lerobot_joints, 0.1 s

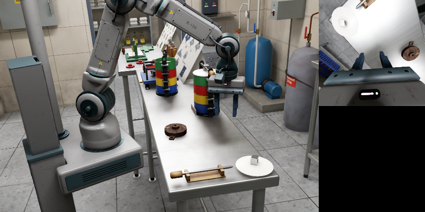R joints 42 17 4 107 -1 56 -78, 418 -283 139, 0 1 -100, -66 75 1, 46. Torso joints 524. Base. Camera -201 -1028 568, 41 83 -38, 88 -47 -7
{"j1.pos": 42.0, "j2.pos": 16.9, "j3.pos": 4.3, "j4.pos": 107.2, "j5.pos": -1.3, "j6.pos": 56.3, "j7.pos": -78.3, "grip.pos": 42, "t1.pos": 524.4, "forward.pos": 0.0, "left.pos": 0.0, "turn_left.pos": 0.0}

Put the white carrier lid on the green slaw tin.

{"j1.pos": 46.3, "j2.pos": 23.1, "j3.pos": 2.3, "j4.pos": 101.3, "j5.pos": -1.1, "j6.pos": 55.7, "j7.pos": -83.3, "grip.pos": 42, "t1.pos": 524.4, "forward.pos": 0.0, "left.pos": 0.0, "turn_left.pos": 0.0}
